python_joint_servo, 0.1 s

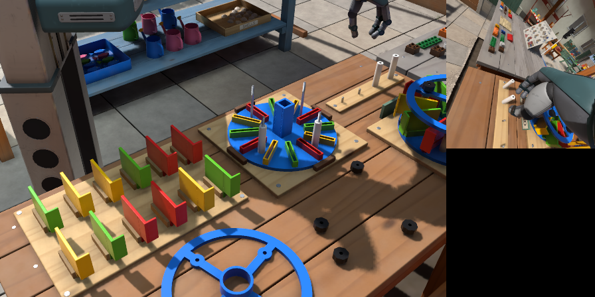R joints -5 48 95 0 -1, 691 64 150, 1 -1 -100, 100 10 1, 30, tips 15 24 124, 21 69 125, 4 70 125. Torso joints 724. Base. Camera 304 -1024 680, 3 77 -64, 100 -3 0
arm.servo_j([-0.079, 0.838, 1.659, -0.008, -0.025])
arm.gripper.move(0.030)
arm.move_thumb(0.015, 0.024, 0.124)
arm.move_index(0.021, 0.069, 0.125)
arm.move_middle(0.004, 0.070, 0.125)
torso.move(0.724)
base.move(0.000, 0.000, 0.000)

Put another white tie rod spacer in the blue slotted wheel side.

arm.servo_j([-0.061, 0.943, 1.481, 0.072, -0.012])
arm.gripper.move(0.031)
